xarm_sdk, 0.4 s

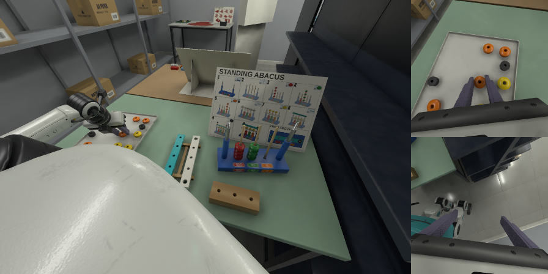R 250 -340 287, 0 0 -100, 0 -100 0, 128. L 209 700 23, 28 42 -86, 82 -57 0, 33. Base. Head 46 44. Camera 127 59 492, 50 52 -69, 72 -70 0
right.set_servo_cartesian([250.4, -339.8, 286.7, -180.0, 0.0, 0.0])
right.set_gripper_position(850)
left.set_servo_cartesian([209.4, 699.9, 23.2, -179.8, -30.3, 55.3])
left.set_gripper_position(218)
base.move(0.0, 0.0, 0.0)
head.move(45.9, 44.0)

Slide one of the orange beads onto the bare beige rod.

right.set_servo_cartesian([250.6, -340.0, 286.8, -180.0, 0.0, 0.0])
left.set_servo_cartesian([219.4, 688.7, 56.1, -179.9, -30.4, 55.3])
left.set_gripper_position(0)
base.move(-0.2, 0.0, 0.0)
